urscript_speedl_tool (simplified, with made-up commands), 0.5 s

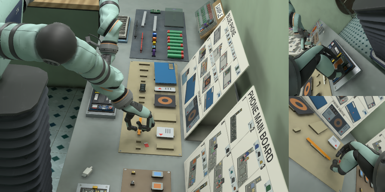R 28 828 1168, 0 100 0, 100 0 -5, 4, tips 15 27 90, 15 52 91, 5 36 63. L -99 824 1420, 0 100 0, 4 0 100, 9, tips 15 -23 91, 15 -53 91, 5 -38 53. Base. Camera 853, 3 52 86, 100 -5 0

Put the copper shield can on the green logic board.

right: speedl(in_tool([0.016, 0.000, 0.020, 0.00, 0.01, 0.00]), a=5)
right: rq_move(242)
right: set_thumb([0.000, 0.000, 0.000])
right: set_index([0.000, 0.000, 0.000])
right: set_middle([0.000, 0.000, 0.000])
left: speedl(in_tool([-0.001, -0.002, 0.017, -0.03, 0.03, -0.03]), a=5)
left: rq_move(255)
left: set_thumb([0.000, 0.000, 0.000])
left: set_index([0.000, 0.000, 0.000])
left: set_middle([0.000, 0.000, 0.000])
set_base([0.000, 0.000, 0.000])
